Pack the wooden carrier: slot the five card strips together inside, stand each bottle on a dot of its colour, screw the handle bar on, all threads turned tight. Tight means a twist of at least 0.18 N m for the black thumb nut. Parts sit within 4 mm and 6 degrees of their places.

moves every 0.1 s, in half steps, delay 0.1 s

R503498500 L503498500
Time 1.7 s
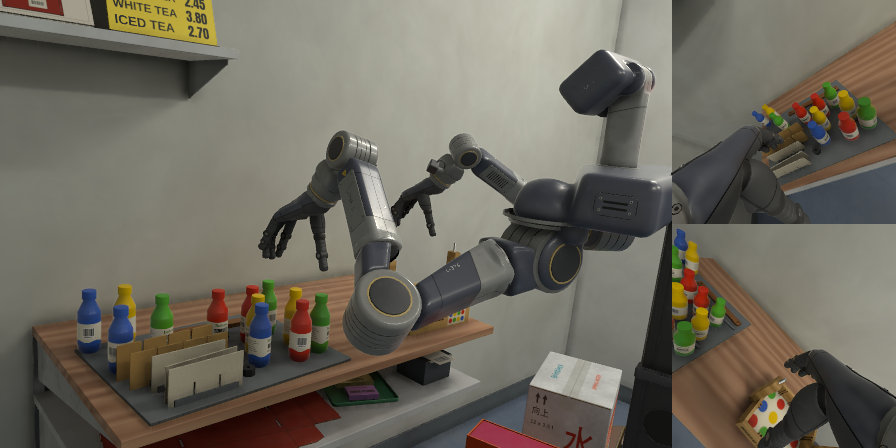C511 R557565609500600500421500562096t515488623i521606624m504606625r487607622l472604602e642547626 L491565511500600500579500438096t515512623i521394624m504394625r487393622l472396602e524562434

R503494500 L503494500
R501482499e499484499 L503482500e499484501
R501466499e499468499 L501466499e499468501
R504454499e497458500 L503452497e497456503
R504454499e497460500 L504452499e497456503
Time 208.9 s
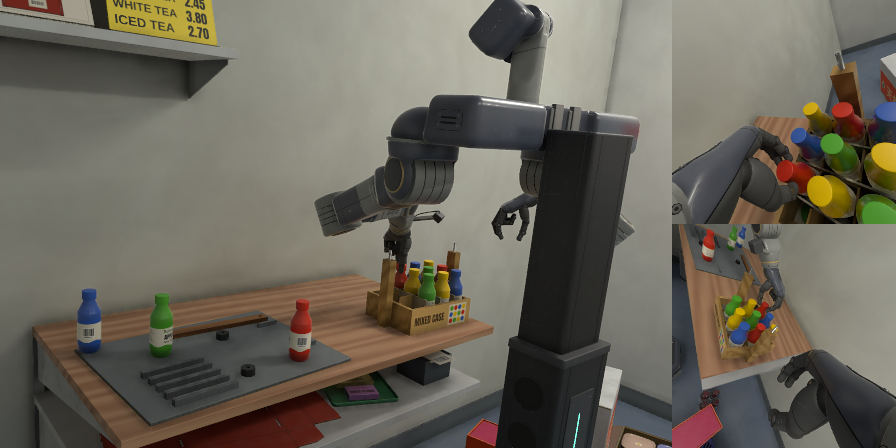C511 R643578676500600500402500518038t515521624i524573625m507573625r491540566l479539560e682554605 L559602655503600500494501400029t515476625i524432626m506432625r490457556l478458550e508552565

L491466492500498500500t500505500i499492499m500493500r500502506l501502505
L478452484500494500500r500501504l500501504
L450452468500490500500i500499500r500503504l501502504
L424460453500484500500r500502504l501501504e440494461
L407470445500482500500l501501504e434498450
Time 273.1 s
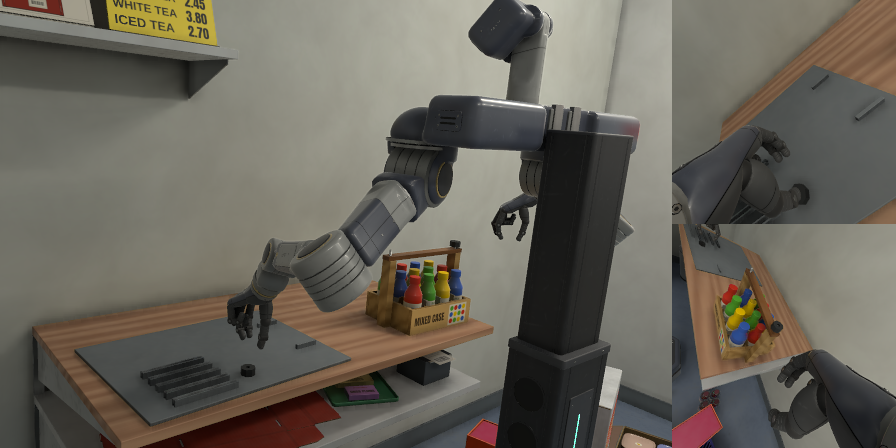C511 R643578676500600500402500518038t515521624i524573625m507573625r491540566l479539560e682555605 L467622537500600499565500424045t515483624i523424625m506424625r490460566l478461559e504546445

L498536484e498502501
Le500504503
L500502500
hold
hold
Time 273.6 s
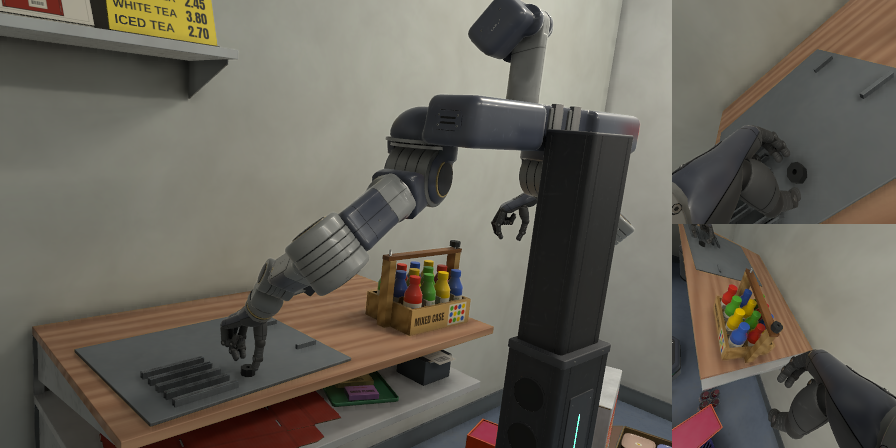C511 R643578676500600500402500518038t515521624i524573625m507573625r491540566l479539560e682554605 L466628534500600500566500425045t515483624i523424625m506424625r490460566l478461559e503546445

hold
hold
L503498500500498500500
hold
hold
L500502497t500499500
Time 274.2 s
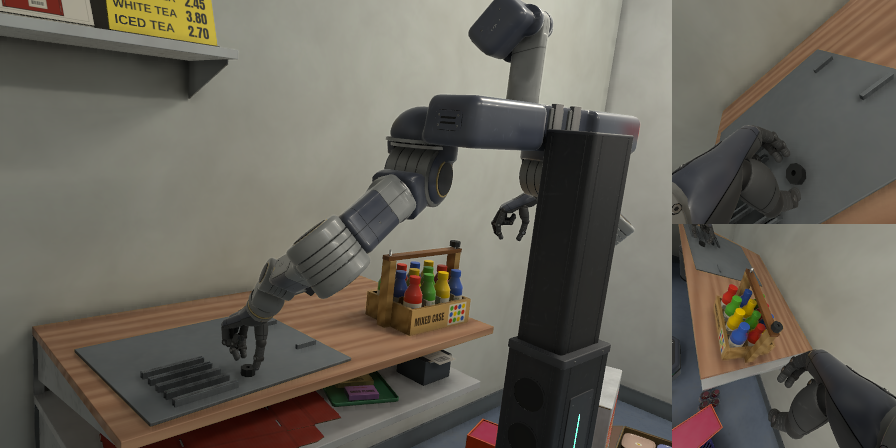C511 R643578676500600500402500518038t515521624i524573625m507573625r491540566l479539560e682554605 L466628535500600500567500425045t515483624i523424625m506424625r490460566l478461559e504547445

L502510499t500495500i500505500m500505500
L502518499e498508504
L502522499t500496500i500504500m500504500
L502522499t500497500i500504500m500504500
L500514497t500497500i500504500m500504500e498504501
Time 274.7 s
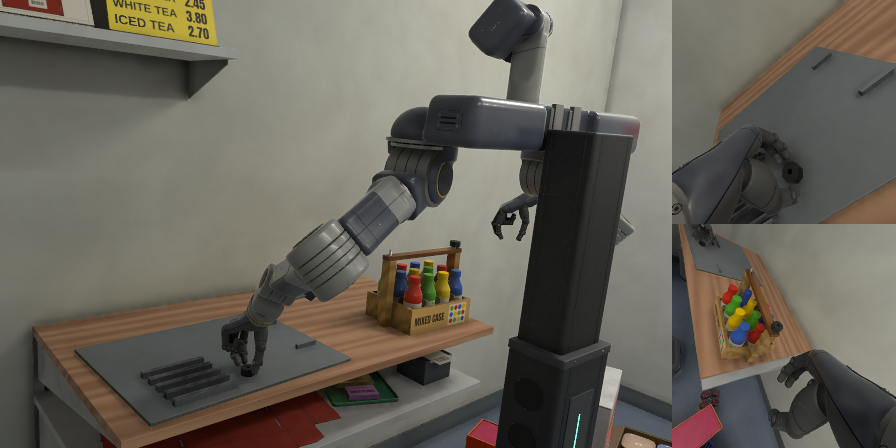C511 R643578676500600500402500518038t515521624i524573625m507573625r491540566l479539560e682555605 L466632535500600499567500425035t515478624i523429625m506429625r490460566l478461559e504550446

L500506497t500497500i500504500m500504500e493494500
Lt500497500i500504500m500504500
Lt500496500i500504500m500504500
Li500505500m500504500
Lt500499500i500501500m501500500
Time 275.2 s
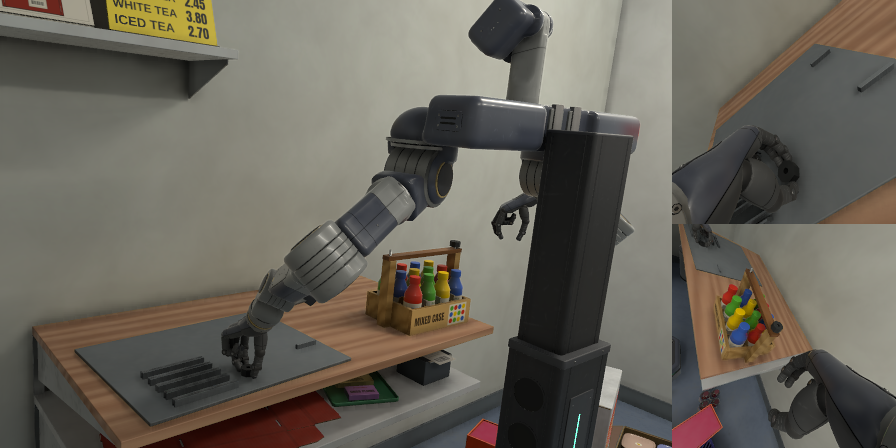C511 R643577676500600500402500518038t515521624i524573625m507573625r491540566l479539560e682555605 L466633535500600500567500425026t515475624i524434625m506435625r490460566l478461559e503549446

Lt500494499i500502499m500502499r500500499
Lt501488497i499504498m500504498r500500497l501500497
R498498497 Lt501485496i499506498m499506497
R482494493500504500500 L500498497r500500497
R463490491500508500500 L500494497i499508499m499507498r500500497l501499497e490486500
